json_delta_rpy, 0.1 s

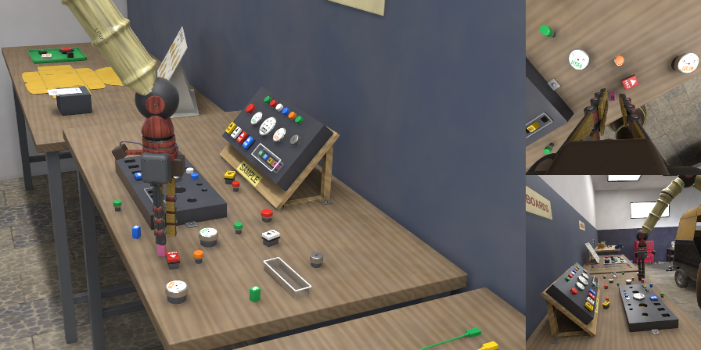R 447 -342 918, 0 0 -100, -76 -65 0, 24. Camera -248 -1361 1545, 64 67 -38, 73 -68 2

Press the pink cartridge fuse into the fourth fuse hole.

{"arm": {"position": {"x": 0.3, "y": 0.8, "z": 0.1}}}
